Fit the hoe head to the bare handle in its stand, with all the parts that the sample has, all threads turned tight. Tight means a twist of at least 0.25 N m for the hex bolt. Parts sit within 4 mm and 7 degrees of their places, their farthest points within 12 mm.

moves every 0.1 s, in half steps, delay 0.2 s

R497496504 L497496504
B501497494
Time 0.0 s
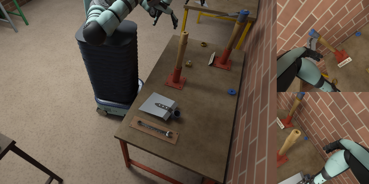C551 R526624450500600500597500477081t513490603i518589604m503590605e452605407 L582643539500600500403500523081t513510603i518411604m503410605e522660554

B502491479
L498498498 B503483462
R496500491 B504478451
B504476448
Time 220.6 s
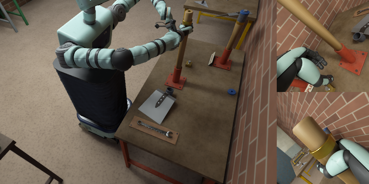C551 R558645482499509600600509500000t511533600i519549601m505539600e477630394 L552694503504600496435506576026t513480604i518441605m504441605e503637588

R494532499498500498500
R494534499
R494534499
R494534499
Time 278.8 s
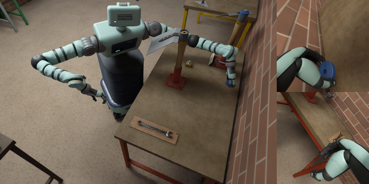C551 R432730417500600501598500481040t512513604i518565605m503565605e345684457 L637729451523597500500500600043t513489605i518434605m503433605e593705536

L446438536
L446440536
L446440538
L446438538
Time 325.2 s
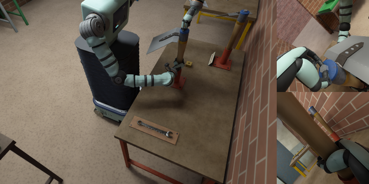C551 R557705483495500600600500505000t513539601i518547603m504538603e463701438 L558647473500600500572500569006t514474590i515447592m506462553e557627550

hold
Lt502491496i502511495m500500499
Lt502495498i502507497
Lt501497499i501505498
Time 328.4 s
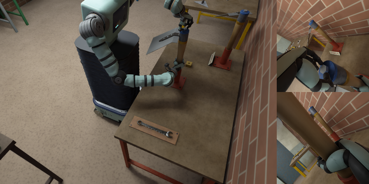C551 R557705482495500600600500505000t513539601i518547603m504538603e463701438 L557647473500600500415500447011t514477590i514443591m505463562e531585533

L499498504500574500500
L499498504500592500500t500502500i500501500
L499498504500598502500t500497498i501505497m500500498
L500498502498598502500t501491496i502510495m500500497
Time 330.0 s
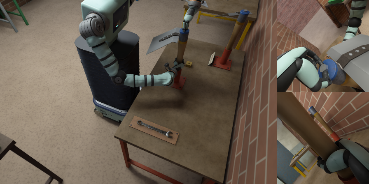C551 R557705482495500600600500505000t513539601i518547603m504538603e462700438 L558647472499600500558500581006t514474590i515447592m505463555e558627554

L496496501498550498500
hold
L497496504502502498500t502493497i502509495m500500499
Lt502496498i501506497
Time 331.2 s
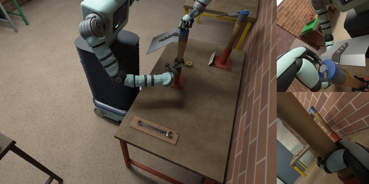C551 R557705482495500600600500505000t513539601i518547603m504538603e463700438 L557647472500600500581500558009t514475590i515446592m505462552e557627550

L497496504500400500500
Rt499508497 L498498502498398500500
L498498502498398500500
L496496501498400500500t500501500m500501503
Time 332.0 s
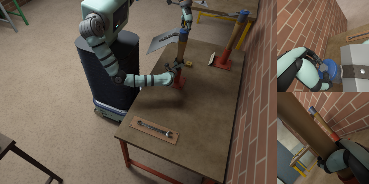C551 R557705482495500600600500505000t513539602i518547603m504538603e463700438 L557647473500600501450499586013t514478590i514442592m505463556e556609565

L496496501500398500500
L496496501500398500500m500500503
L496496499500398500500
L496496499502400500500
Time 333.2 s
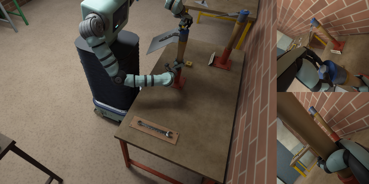C551 R557705482495500600600500505000t513539602i518547603m504538603e463700438 L557647473500600500419500441013t514478590i514442592m505464562e529585531

L500498502500528500500t501496500i501505500e528512522
L500498502500550500500t500501500i500505500
L499498504500574500500t500501499i500503499
L499498504500594502500t500496497i501507496m500500498
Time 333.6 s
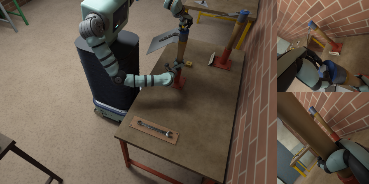C551 R557705482494500600600500506000t513539602i518547603m504538603e463700438 L557647473500600500411500455007t515475591i515447592m505464562e534586536

L500498502500600502500t500490495i502510494m500500497
L498498502498600500500t501489495i503511493
L498496502498600500500t501488495i502512494m500500497
L498496502500600500500
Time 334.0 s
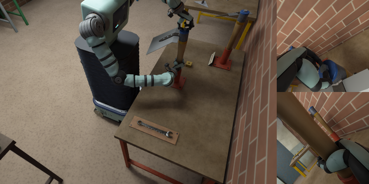C551 R557705482495500600600500505000t513539602i518547602m504538603e463700438 L557647473499600500403499524007t514475590i515448592m505463560e549596554

L498496500500602500500m500500497
L498496500500602500500i503513493
L498496502500600500500
L498496500500600502500m500500498e515574499
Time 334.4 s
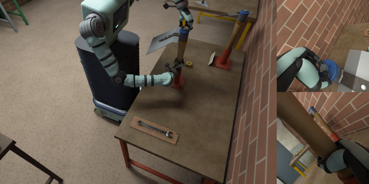C551 R557705482495500600600500505000t513539602i518547602m504538603e462700438 L557647473500600501448499586006t514474590i515448592m505463557e557613567

L496496499500602502500
L496496499500602500500
L496496499498602500500t504490495m500499498
L496496501498600500500
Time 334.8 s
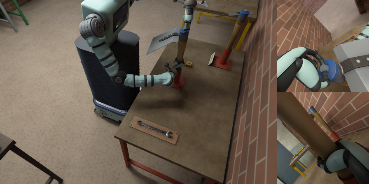C551 R557705482495500600600500505000t513539602i518547602m504538603e462701438 L558647473499600501513499599005t513473590i518448592m505463555e559623565

L496496501500596500500
L494496499500584500500
L496496501498550498500
hold
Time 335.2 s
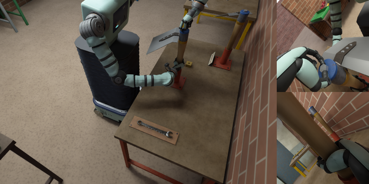C551 R557705483495500600600500505000t513539602i518547602m504538603e463701438 L557647472499600500583501556005t514473590i518448592m505462553e555626546

hold
L497496504
Lt503492497i499511494
L497496504500496500500t501497499i499504498
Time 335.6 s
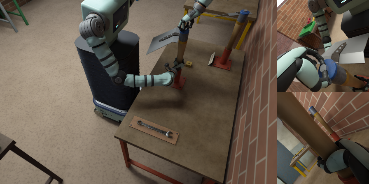C551 R557705483495500600600500505000t513539602i518547602m504538603e463701438 L557647472500600500590500544005t514473590i518448592m505462553e555625544

L499496506500490500500t500501500i500499500
L499496506502470500500t500501500
L499498506502446500500t500502500i501498500
L499498504500420500500t500503500i501498499
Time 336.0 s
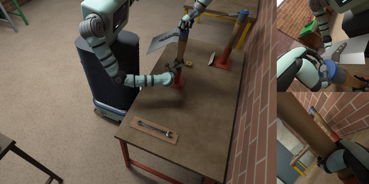C551 R557705482494500600600500506000t513539602i518547602m504538603e463700438 L557647472500600500587500550007t514474590i518447593m505462553e556626547

L499496504498402500500t500504500i501496500
L499496504498394500500
L498498502498392500500t500501500i500497500
L498498502498394500500
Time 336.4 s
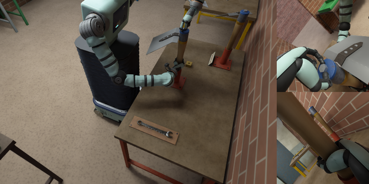C551 R557705482495500600600500505000t513539602i518547602m504538603e463700438 L558647473500600501540499592012t514478590i519443592m505462553e559625563

L496496501500394500500m500500501
L496496499500394502500i498500500m500501503
L496496499498394500500m500501504
L496496501498392500500i498500500m500501505
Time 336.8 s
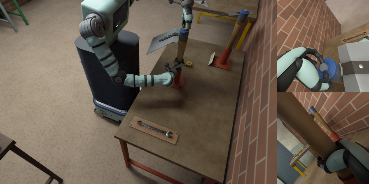C551 R557705482495500600600500505000t513539602i518547602m504538603e463700438 L557647473500600501470499595014t513478590i519442592m505462553e558615568

L496498501500392500500i498500500
L496498499500392500500m500500503
L496496499500394500500t500501500
L496496501502400500500i499500500
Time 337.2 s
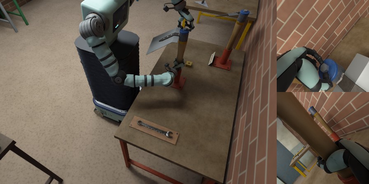C551 R557705482495500600600500505000t513539602i518547602m504538603e463700438 L557647473499600500406499533013t513478590i516442592m505464559e547594553

L496496501502412498500m500500501
L496496499500446498500
L496496499500482500500i499500500m500500501
L497498504m500500501
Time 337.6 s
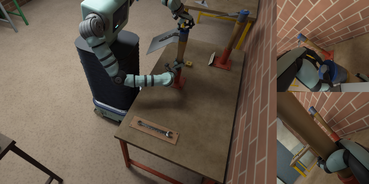C551 R557705482495500600600500505000t513539602i518547603m504538603e463700438 L557647473500600500406500465014t513479590i515442592m505464560e534585537

Lm500500502
Lt501500501
hold
Lt501495500i500505500
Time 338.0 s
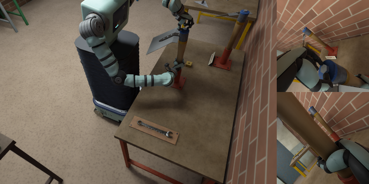C551 R557705482495500600600500505000t513539602i518547602m504538603e463700438 L557647473500600500408500462014t514479590i514442592m505464562e534585537

L498498500500504500500
L498498500500520500500i500505500
L498498502500542500500i501505500
L500498502500566500500t499503500i500501500e554532557
L500498502500590500500t500499499i501505498m500500499
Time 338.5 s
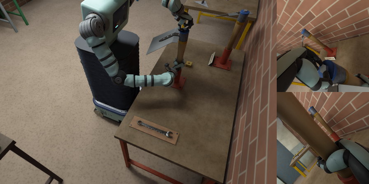C551 R557705482495500600600500505000t513539602i518547602m504538603e463700438 L557647473500600500404500472007t515475590i515447592m505464563e537586541

L500498502500602502500t501493497i502509495m500500497
L498498502500606502500t501489495i502512493
L498498502498606500500m500500497
L498498502498606500500t501489495i503513493m500500497
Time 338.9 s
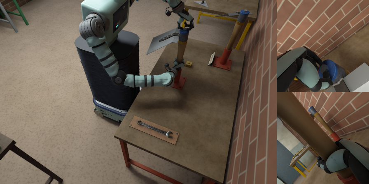C551 R557705482495500600600500505000t513539602i518547602m504538603e463701438 L557647473500600501405499531007t515475590i515448592m505464561e548595553

L498496502500608500500
L498496500500608502500m500500497
L496496499500606502500t502490496
L496496501500606500500
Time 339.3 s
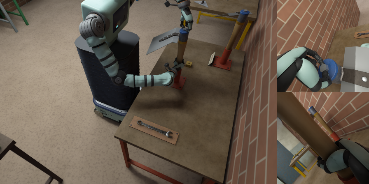C551 R557705482495500600600500505000t513539602i518547602m504538603e462701438 L558647473500600501468499595005t513473589i519449592m505464557e558617567

L494496499500608500500m500500498
L494496499498608500500
L496496501498604500500
L496496501500598500500t505490496m500499498
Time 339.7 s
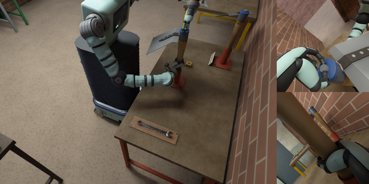C551 R557705482495500600600500505000t513539602i518547602m504538603e462701438 L558647472500600501547499588004t513473590i520449592m505464555e558626557

L496496501500572500500
L496496501500532500500
hold
L497496506500500498500
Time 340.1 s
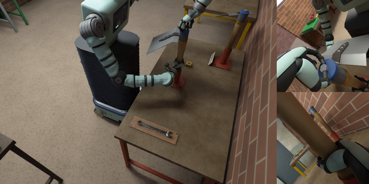C551 R557705482495500600600500505000t513539602i518547602m504538603e463701438 L557647472499600500589501545005t514473590i520449592m505463553e555625544

hold
hold
L497496506500496500500t502495498i498508496
L499496506500488500500t500500499i500501500
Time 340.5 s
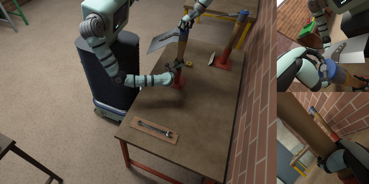C551 R557705483495500600600500505000t513539602i518547602m504538603e463701438 L557647472500600500590500543005t514473590i520449592m505463553e554625544

L499496506500468500500t500501500i500499500
L499496506500446500500t500502500i501498500
L499498506500420500500t500503500i501498499
L499498504500400500500t500503501i500497500m500500501
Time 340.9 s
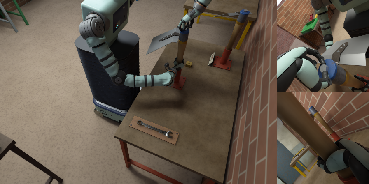C551 R557705482494500600600500506000t513539602i518547602m504538603e463701438 L557647472500600500582500558007t514474590i520447593m505463553e557626550

L499496504498394500500t500503500i498495499m500501505
L498496502498394500500i496495499m500500505
L498498502498394500500i494497499m500500505
L496498501498394500500t501501500i496500499m500500505
